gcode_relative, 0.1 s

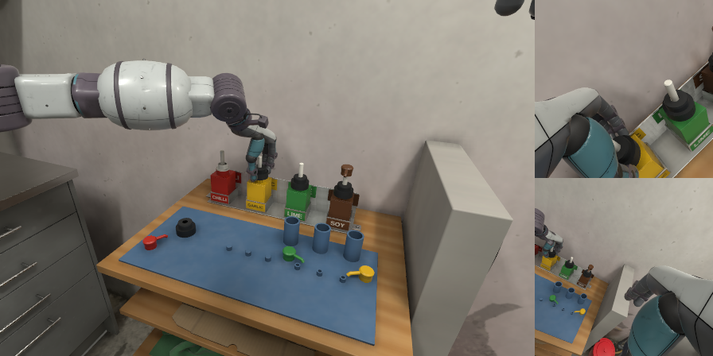R 520 -329 509, 0 0 -100, 100 0 0, 119, tips 21 -14 152, 30 130 154, 6 130 155. L 919 85 122, -1 2 -100, -100 8 1, 42, tips 22 -27 153, 30 -90 155, 6 -88 154. Camera 255 -270 472, 80 40 -44, 46 -89 2

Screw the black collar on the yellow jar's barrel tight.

T1 G91 G1 X0.1 Y0.0 Z0.0
T2 G91 G1 X0.5 Y-0.2 Z-0.4 A0.0 B0.1 C-7.2 S26.6
